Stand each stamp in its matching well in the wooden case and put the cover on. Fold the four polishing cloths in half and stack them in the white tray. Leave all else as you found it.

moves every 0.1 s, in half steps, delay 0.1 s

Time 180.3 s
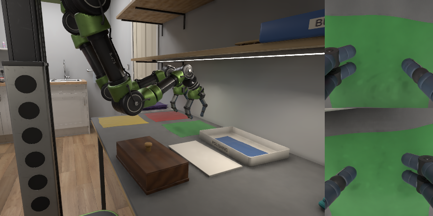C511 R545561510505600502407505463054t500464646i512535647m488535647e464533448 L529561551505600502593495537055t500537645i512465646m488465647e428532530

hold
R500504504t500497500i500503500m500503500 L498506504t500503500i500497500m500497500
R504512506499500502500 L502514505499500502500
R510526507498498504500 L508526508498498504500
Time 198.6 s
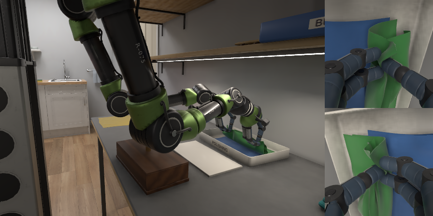C511 R593571440539591516416542467000t500497644i512509644m488508647e493535366 L577571480539591515584458534000t500512643i512494647m488500643e455535450

R469518487 L468518489499498502500
R467518486498500504500 L468518489498500504500
R471516487 L471516487
R474514489 L474512489498500504500
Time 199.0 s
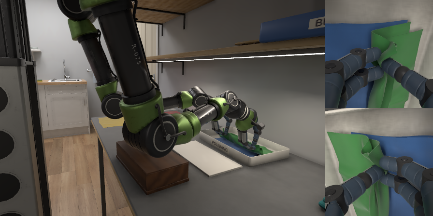C511 R588574438537592515415540466000t500497644i512509644m488508647e490537363 L572575478538591515585460534000t500512643i512494647m488500643e450536449

R480510491499500502500 L480510491
R485506494 L487506495
hold
hold
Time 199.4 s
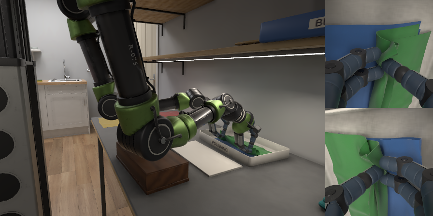C511 R585576437536592515415539466000t500497644i512509644m488508647e488537362 L569576477536592514585461535000t500512643i512494647m488500643e448537449

hold
R494498498499500497500 L492496499501500498500
R491494496 L488492497502500496500
R487492495501500494500 L484488496502500494500
R486488492 L485486494502500494500
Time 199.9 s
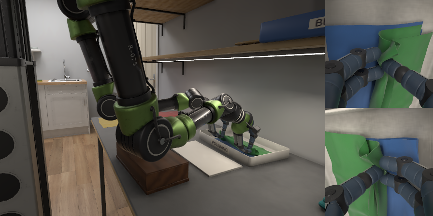C511 R584576437537592515415540466000t500497644i512509644m488508647e487538361 L568576477537592515585460534000t500512643i512494647m488500643e446538448

R488486493 L487484495
R487484495501500498500 L487484495t500482492
R487482495t500511493i500495498m500488494 L486484496t500489495i500511493m500503498
R485480494t500494499i500505501m500503498 L484480496t500501500i500496498m500489502
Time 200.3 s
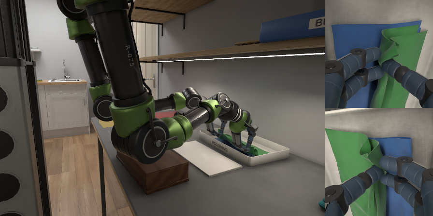C511 R582574436539591515416542466000t500497644i512509644m488508647e485538360 L566574476539591516584458534000t500512643i512494647m488500643e444538448

R483476493t500481501i500512503m500513500 L483478495t500510502i500485499m500480503
R480474491t500479502i500514503m500515500 L480474491t500513503i500484500m500479503
R480472491498500504500i500510502 L478474491500500504500i500486501m500485502
R478472491497500507500t500493501 L478472491499500508500t500505502i500494501m500493501
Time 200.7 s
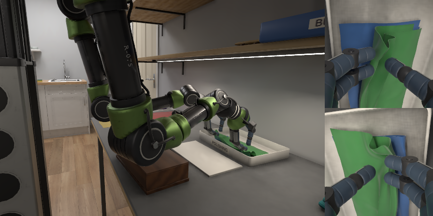C511 R579570435539591515416542466022t500480645i512520646m488519646e483539358 L563570475539591516584458534022t500521645i512481646m488482646e441539447

R480472491495500513500t500499500i500501500m500502500 L482470492495500513500m500498500
R481470494492500518500t500496500i500504500m500504500 L483468493492500518500t500504500i500495500m500495500
R486470496492500523500t500488500i500512500m500512500 L487468495491500522500t500512500i500487500m500487500
R490470498491500527500t500487500i500513500m500513500 L489472495489500526500t500512500
